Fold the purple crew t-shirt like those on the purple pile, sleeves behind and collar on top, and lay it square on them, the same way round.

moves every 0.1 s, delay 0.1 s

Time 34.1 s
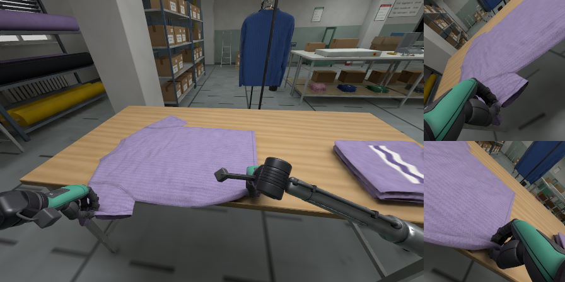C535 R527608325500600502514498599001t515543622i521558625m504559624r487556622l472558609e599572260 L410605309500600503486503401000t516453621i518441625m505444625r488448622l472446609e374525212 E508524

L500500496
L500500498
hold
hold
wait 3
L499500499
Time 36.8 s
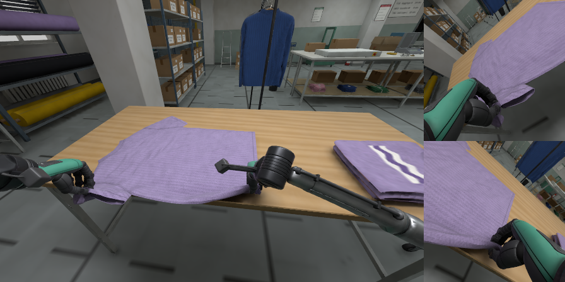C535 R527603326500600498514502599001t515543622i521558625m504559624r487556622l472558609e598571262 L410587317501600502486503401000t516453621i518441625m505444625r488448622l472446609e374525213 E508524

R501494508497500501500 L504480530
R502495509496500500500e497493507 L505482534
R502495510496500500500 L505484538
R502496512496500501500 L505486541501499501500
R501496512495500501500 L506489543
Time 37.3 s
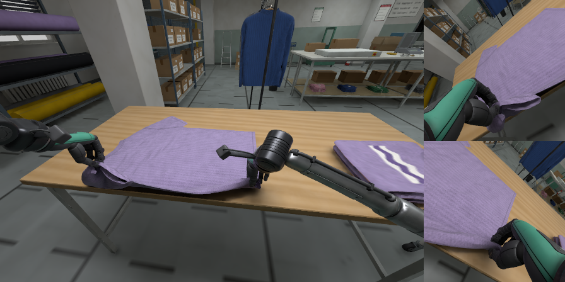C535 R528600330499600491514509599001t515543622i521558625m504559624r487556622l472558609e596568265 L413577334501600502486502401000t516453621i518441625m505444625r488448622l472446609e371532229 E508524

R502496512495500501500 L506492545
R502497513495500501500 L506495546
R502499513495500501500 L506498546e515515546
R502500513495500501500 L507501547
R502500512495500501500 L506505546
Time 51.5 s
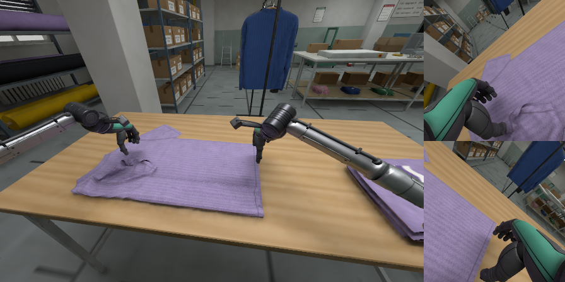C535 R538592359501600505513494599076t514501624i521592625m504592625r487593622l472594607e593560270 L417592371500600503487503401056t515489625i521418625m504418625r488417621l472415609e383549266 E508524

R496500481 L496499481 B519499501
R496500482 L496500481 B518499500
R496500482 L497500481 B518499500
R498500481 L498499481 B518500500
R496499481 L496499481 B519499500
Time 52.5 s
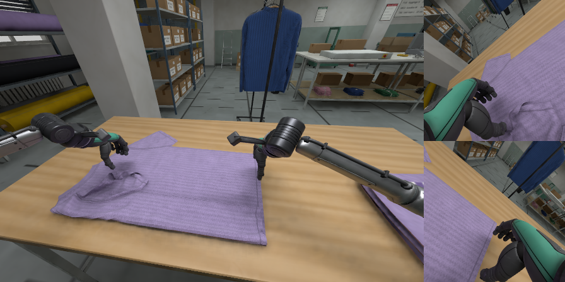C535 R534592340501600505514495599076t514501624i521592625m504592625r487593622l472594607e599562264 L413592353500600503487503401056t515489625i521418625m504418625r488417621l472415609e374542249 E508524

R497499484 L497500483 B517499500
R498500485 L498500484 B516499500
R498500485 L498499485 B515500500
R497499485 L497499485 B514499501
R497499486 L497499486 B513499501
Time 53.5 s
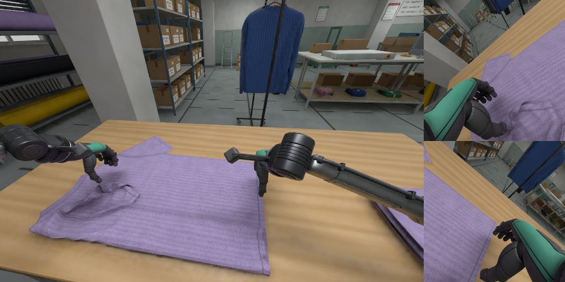C535 R532592326501600505514495599076t514501624i521592625m504592625r487593622l472594607e603563260 L411592338500600503487503401056t515489625i521418625m504418625r488417621l472415609e372534235 E508524

R498499490 L499499490 B509500500
R498500492 L499500491 B508499500
R499500493 L499500493 B507499500
R499500494 L499499494 B506500500
R499499494 L499498494 B506500500
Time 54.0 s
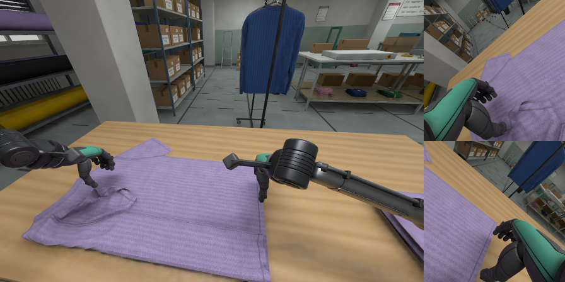C535 R531592322501600505514495599076t514501624i521592625m504592625r487593622l472594607e604564259 L410592334500600503487503401056t515489625i521418625m504418625r488417621l472415609e371532231 E508524

R498499496 L499500496 B505500500
R499500497 L499500497
R501500498 L500500498 B502500500
hold
L500499499
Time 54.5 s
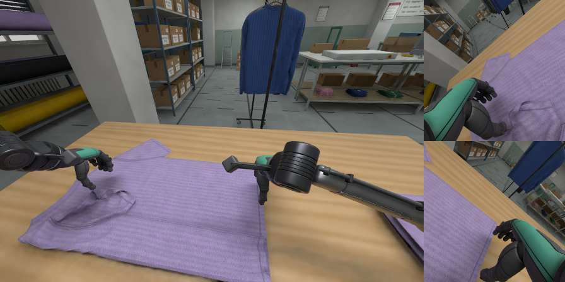C535 R531592320501600505513495599076t514501624i521592625m504592625r487593622l472594607e604564259 L410592332500600503487503401056t515489625i521418625m504418625r488417621l472415609e371530229 E508524

R500500500
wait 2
E502503
E513521
E529550
E545578
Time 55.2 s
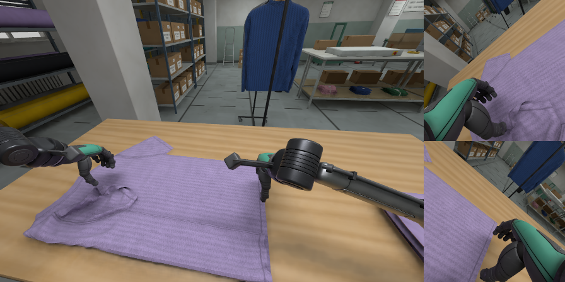C537 R533591320501600505516495599076t514501624i521592625m504592625r487593622l472594607e605563257 L412591334500600503485503401056t515489625i521418625m504418625r488417621l472415609e372530233 E509526

E552589
E545577
hold
hold
hold
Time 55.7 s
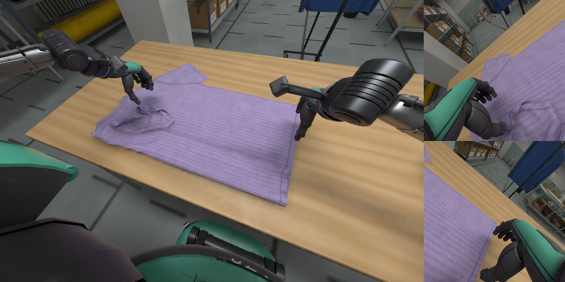C557 R552584315502600505536495593076t514501624i521592625m504592625r487593622l472594607e610555239 L437583354501600503465503407056t515489625i521418625m504418625r488417621l472415609e377522263 E521547

hold
hold
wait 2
R501500501t501505500i500496500m500495500r500496500l500496501 L503506493501501499500t500504500i500496500m500496500r500496500l500496500
R501501503i500490500r500490500l500491502 L506511487502501499500t500507500i500493500m500493500r500493500l501495500
R502501505t500505500i500495500m500495500r500495500 L507514485502501499500
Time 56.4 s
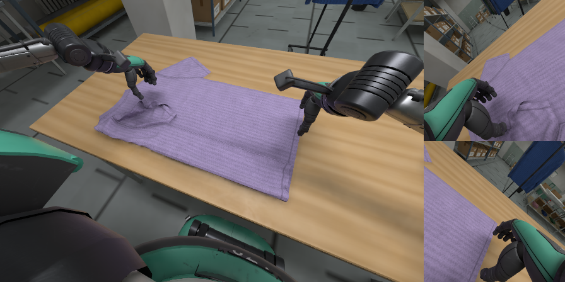C558 R553584315502600505536495593072t515503624i521590625m504590625r487590622l472592608e610555238 L439584353502600504463504407059t515490625i521416625m504416625r488415622l472413609e377521264 E522548

R502502506t500505500i500495500m500495500r500495500 L507513488503500499500
R502502507t500505500i500497500m500495500r500498500 L505513492503500499500l500498500
R501502507t500501500i500499500m501500500 L504512495502500499500
R502502508t500506500i500497500m500499500 L501512498502500499500
R502502508499500500500t500502500i500499500m500499500r500499500 L500512500502500499500
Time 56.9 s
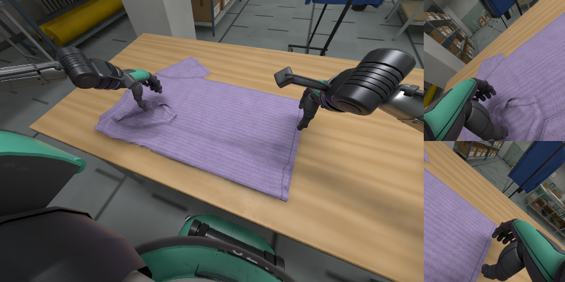C558 R554585318502600505536495593060t515509624i521583625m504584625r487584622l472585609e610555239 L442591349503600508463509407069t515496625i521411625m504411625r488410621l473410609e376520262 E522548

R503503509t500505500i500497500 L499512502
R503503510t500499500i500501500 L499511503501500499500
R504503511t500499500i500501500m500499500 L499509504
R503503511500500501500i500501500 L498506505502500500500
R503503511 L498503508501500500500
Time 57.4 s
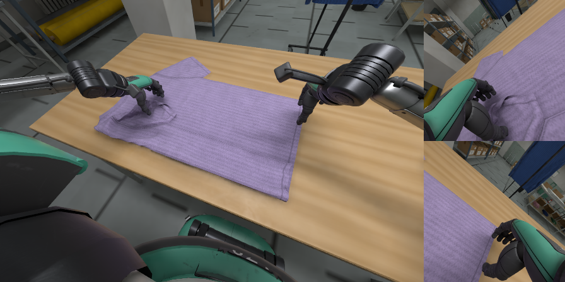C558 R556586323502600503537496593056t515512624i521582625m504583625r487583622l472585609e608556241 L441596351504599510463511408069t515496625i521411625m504411625r488410621l473410609e377521263 E522548

R504503511 L498501512
R504503512500500500500 L498500518
R504504513 L498500521
R503504513499500500500 L499500523
R504504512 L499500524
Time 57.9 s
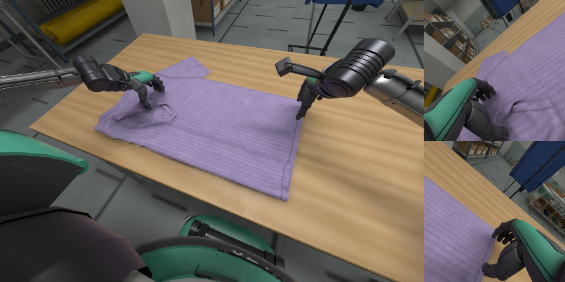C558 R558588330501600503536497593056t515511624i521582625m504582625r487583622l472585609e607556243 L440597359504599511463512408069t515496625i521411625m504411625r488410621l473410609e378524267 E522548

R504503512 L499499523
R504504512 L499499522
R504503512500500501500 L499499522
R504504512e497497506 L500500522
R504503512 L500500522
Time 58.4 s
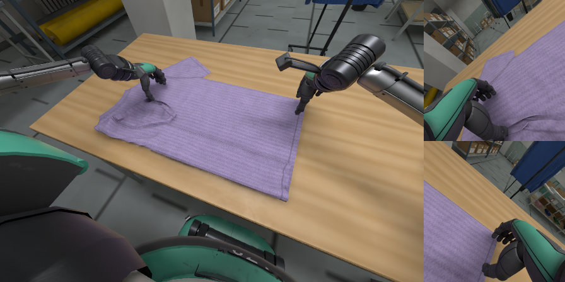C558 R560590336500600502537498593056t515511624i521582625m504582625r487583622l472585609e605557246 L440597370505599511463512408069t515496625i521411625m504411625r488410621l473410609e380530275 E522548

R503503511500500500500 L500499522
R503502511 L500498522
R503503510499501500500 L501498521
R503503510 L501498520
R503503509 L502497519
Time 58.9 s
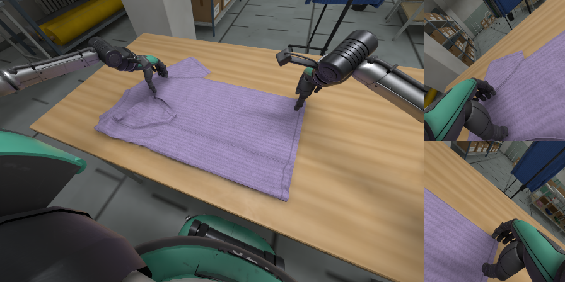C558 R561592342500600500537500593056t515511624i521582625m504582625r487583622l472585609e603556249 L440597381505599511463512408069t515496625i521411625m504411625r488410621l473410609e384535282 E522548

R503502508 L504494518
R502502507 L506492516
R502501507 L506489514500500501500
R502501506 L506487512499500501500
R502501505 L506483511498500501500
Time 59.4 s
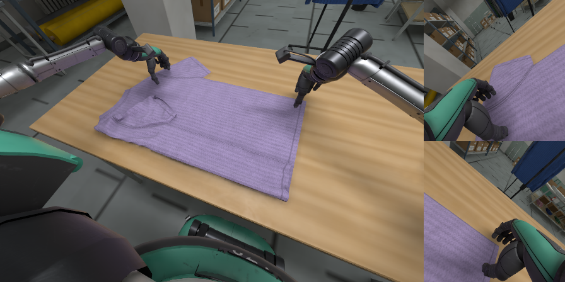C558 R562593346500600500537500593056t515511624i521582625m504582625r487583622l472585609e601556251 L443593390504599510463511408069t515496625i521411625m504411625r488410621l473410609e389539288 E522548

R501501504 L506483509
L504488506
hold
hold
hold
hold
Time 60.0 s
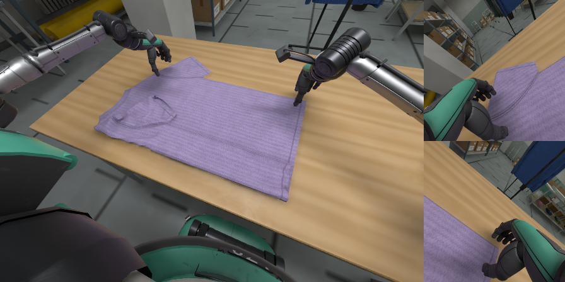C558 R563594347500600500537500593056t515511624i521582625m504582625r487583622l472585609e600556252 L445588393504600509463509408069t515496625i521411625m504411625r488410621l473410609e392540292 E522548

R501501500 L509500509499502501500t500498500i500503500m500503500r500503500l499502500e511502512
L519501518498505501500t500495500i500506500m500505500r500505500l499504500e521505521
R501502500 L525501523498506501500m500505500r500505500l499503500
R500503499 L523502522498506501500t500496500i500504500m500504500r500504500l500500499
R500503499 L521502520499505501500m500501500l499499498
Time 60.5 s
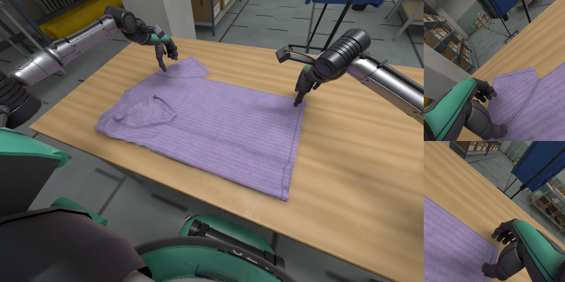C558 R563594347500600500537500593056t515511624i521582625m504582625r487583622l472585609e600556252 L452588400503600506457506410060t515491625i521417625m504416625r488415621l473417611e399541299 E522548

R499503499 L519503518499505501500t500490500i500506500m500503500
R500503499 L518503517499505501500t500499500i500501500m500501500l499498498
R500504499 L517503516499505501500t500493500i500504500m500503500l500498499
R500504499 L516504515499504501500t500503500i500497500m501500500
R500504499 L514505513499504501500m500499500
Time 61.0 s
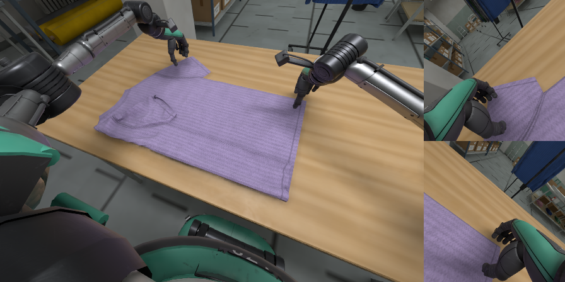C558 R563596347500600500537500593056t515511624i521582625m504582625r487583622l472585609e600557251 L461590408502600503449503414050t515485625i521421625m504418625r488417621l472415609e413544308 E522548

R500504499 L512505512499504501500m500499500
R500505499 L510505511500503500500
R500504499 L509506510500503500500
R500504498 L508509508500503501500
R500504499 L508510507499503501500
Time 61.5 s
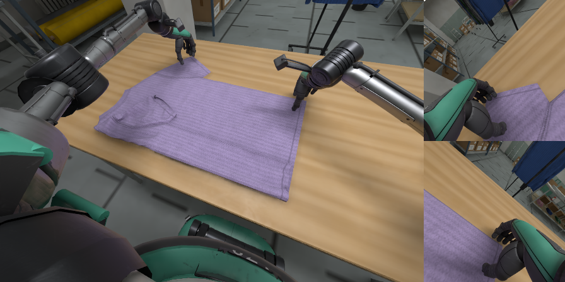C558 R563598346500600500537500593056t515511624i521582625m504582625r487583622l472585609e600558251 L467593414501600501443501418055t515488625i521418625m504418625r488417621l473415609e427544314 E522548

R501505499 L507511507499503501500
R501504499 L505510506
R500504499 L503509504
R499503499 L501507502
R499503499 L500506500500501500500
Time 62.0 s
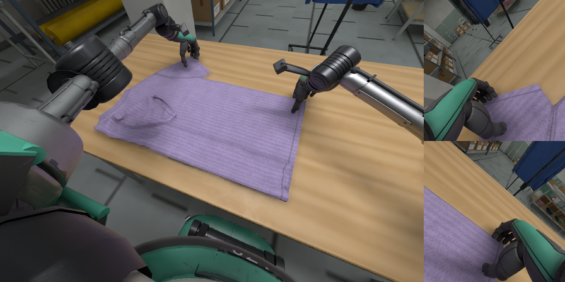C558 R563601346500600500537500593056t515511624i521582625m504582625r487583622l472585609e600559250 L470599417500600500441500420055t515488625i521418625m504418625r488417621l473415609e440543317 E522548

R500503499 L500505500
L501504500
R501502499 L500503500
L500502500
hold
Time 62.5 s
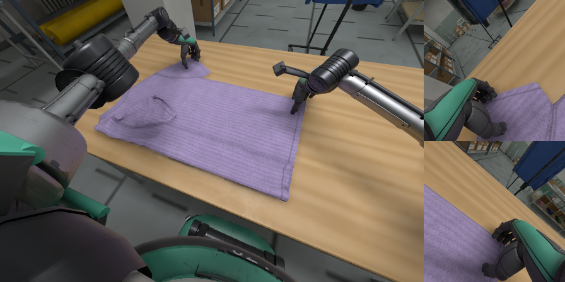C558 R563602346500600501537499593056t516512624i521582625m504582625r487583622l472585609e600559250 L470601417500600500440500420055t515488625i521418625m504418625r488417621l473415609e444543317 E522548

R500502500 L500501500
hold
Rt499499500
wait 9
Rt499499500
hold
hold
Li500500501
hold
hold
Rt498499501
hold
hold
Li500500499
Lm500499501
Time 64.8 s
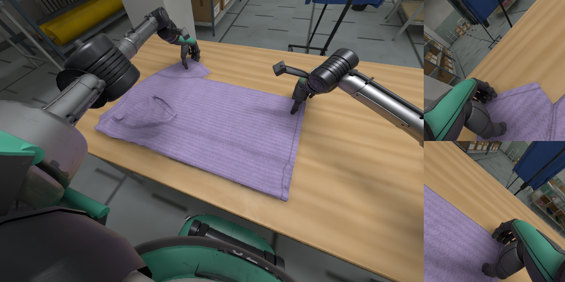C558 R563602346500600500537500593056t515512625i521582625m504582625r487583622l472585609e600559250 L470601417500600500440500420055t515488625i521418626m504418625r488417621l473415609e444543317 E522548

Rt500500499i500498500m500499500r500495500l500495500
Rt500505499i500496500m500498500r500494500l500493500
Rt501511498i500493499m500496499r500494500
Rt500509499r500496500l500496500
Rt500505500i500496500m500496500r500496500l500496500
Rm500497500r500495500l500495500
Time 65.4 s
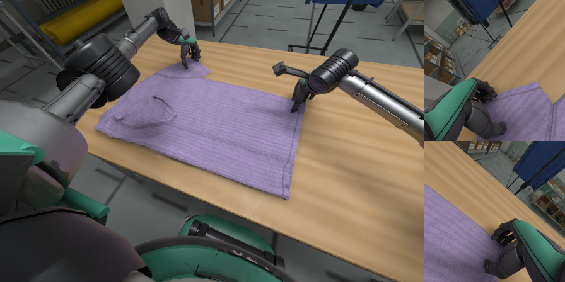C558 R563602346500600500537500593044t515519624i521576625m504578624r487576622l472578609e600559250 L470601417500600500440500420055t515488625i521418625m504418626r488417621l473415609e444543317 E522548

R501501500500500500500 Lm500499500
Ri500499500m500497500r500496500l500497500 Li500499500
Rl500498500
R500502500t499500500i500499500r500498500l500498500
Rl500498500
Ri500499500r500499500
Rm500499500r500499500
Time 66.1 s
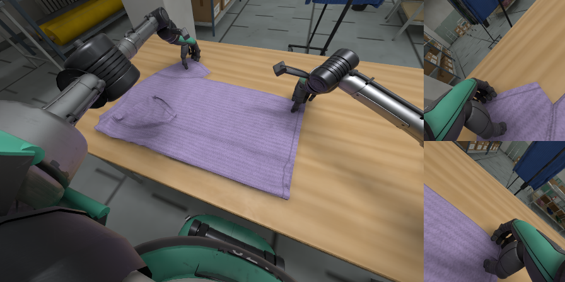C558 R563602346500600500537500593040t515519624i521574625m504574625r488569622l472571609e600559250 L470601417500600500440500420056t515488625i521417625m504418625r488417621l473415609e444543317 E522548

hold
Li499500501
Rr500499500l501499500
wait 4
Li501500499m500500499
hold
hold
hold
Lm499500501
hold
Rr500501500l500501500
Rt500499500i500501500m500501500r500504500l500504500 L500502500
Ri500502500m500502500r500507500l500507500 Lt500498500i500502500m500501500r500505500l500505500
R500502499r500507500l500507500 L499502499t500491499i500505500m501502500r500506500l500506500
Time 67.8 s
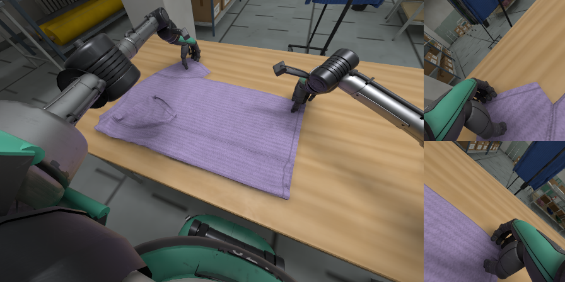C558 R563602346500600500537500593041t515518624i521574625m504574625r488570622l473572609e600559250 L470601417500600500440500420055t515488625i521418625m503418625r488417621l473415609e444543317 E522548

Rt499501500i500499500m500500501r500503500l500503500 L499502498t501484498i500508500m501504500
R499502498i500500501m500501500l500499500 L498502497t501482497i500510499m500506499r500504500l500504500
Rt500506500i500497500m500499500r500495500l500495500 L498502497t501486497i500510499m500507499r500505500l500505500
R500502498t501512498i500494499m500497499r500495500l500495500 L498502497i500508499m500507499r500507500l500506500
R500502498t501517497i500491498m500495499 L499502498t500495500i500506500m500506500r500507500l500506500
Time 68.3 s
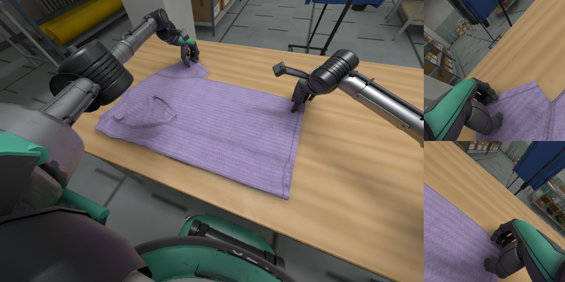C558 R563602345500600500537500593038t515521624i521574626m504575625r488572622l473574609e600560250 L469601416500600500440500420027t516469622i521429624m504425624r488425622l472424609e440544317 E522548

R500502498t501516496i500492498m500495499r500497500l500497500 L499502498t500501501i500502500r500505500l500505500
R499501499t500511498i500494499m500496500r500497500l500497500 L499501498t500499501i500503500m500503500r500504500l500504500
R499501499i500495500m500496500r500496500l500496500 L498502497t499502501i500501500r500504500l500504500
R498501498t500504500i500496500m500496500r500496500l500496500 L498502497t500499500i500502500m500502500
R499501498t500502500r500496500l500496500 L498501497t500501501m500502501r500503500l500503500
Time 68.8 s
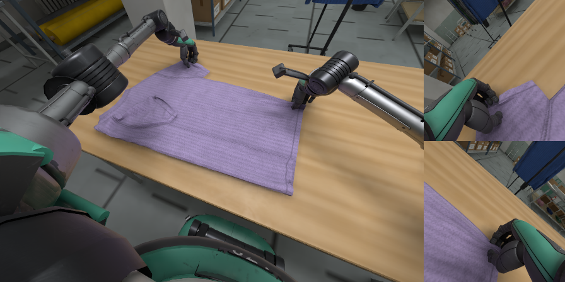C558 R562602344500600500537500593012t516538621i521564624m504568624r488567622l473569609e600560249 L468601415500600500440500420020t516468622i521433624m504430624r488433622l472431609e436546316 E522548

R499501498i500497500m500497500r500496500l500496500 Lt500496499i500503500m500503500
Rt499498501i500499500r500497500l500497500 L498502498t500492498i500505499m500504500r500502500l500502500
R499501498t500499501i500498500r500497500l500497500 L498502498t501490497i500506499m500504499r500502500l500502500
Rm500499501 L498501498i500506499m500504500r500502500l500502500
R499501498t500504499i500496499m500498500r500498500e502497500 L499501498t500495499r500502500l500502500
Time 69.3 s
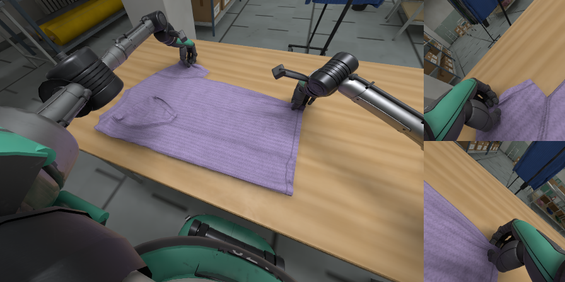C558 R562602343500600501537500593009t516539622i521562624m504564624r488562622l472563609e601560249 L468602414500600500440500420007t516460621i521439623m504435624r488437622l472435609e433546315 E522548

Rt500505499m500497500l500499500 L499501498i500504500m500503500r500503500l500503500
R499501498t500507498i500495499m500497500r500498500l500498500 L498501497t500496500
R499500498t500507498i499495499m500497500 L498501497t500496499i500504499m500503500r500503500l500503500
R499500497i499494499m500497500r500498500l500498500 L498501497t500495499i499505499m500503500r500503500l500503500
R499500497t500507497m500496499r500498500 L498501498m500503500
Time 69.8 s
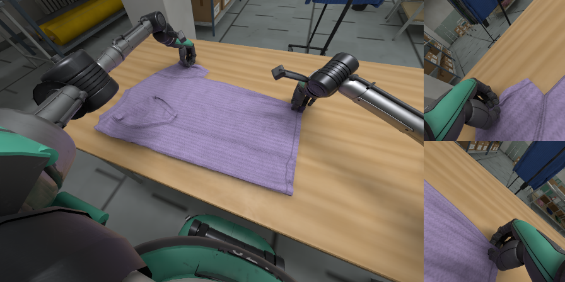C558 R562602342500600500537500593005t516541622i521560624m504562624r488559622l472561609e601559249 L467601413500600500440500420002t516457621i521441624m504439624r488440622l472438609e431547314 E522548

R499500497t500508497i500493498l500498500 L498501498i500506499r500502500l500502500
R499500498r500498500 L498501498t501494498m500503499r500502500l500502500
R499500498m500497499 L498500497i500507498r500502500
R499500498 Lr500502500l501502500
R499499498 L499500498m500503500
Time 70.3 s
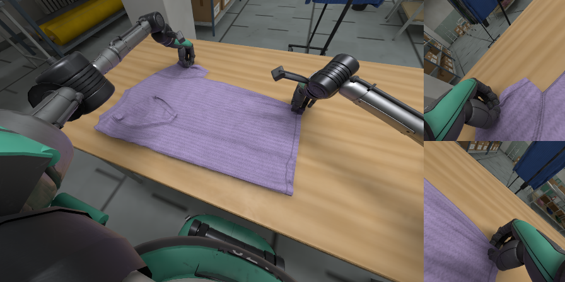C558 R561602341500600500537500593004t516541622i521559624m504560624r488557622l472559609e602559248 L466601412500600500440500420000t516457621i521442624m504441624r488444622l472442609e428547314 E522548

Lt501493498
Lr500501500
Rm500497499 L500500500t501492497i499507498m500503499l500501500
R500499500 Li499508498r500502500
Rt500509497i500493498 Ll500501500
Rl500499500 L500500500t501492497l500501500
Lt501491497i500508497m500503499
Rm501496499r500499500
R500499500t500510497 L500499500i500509497l500501500
R500498499 L500496499m501503499r500501500
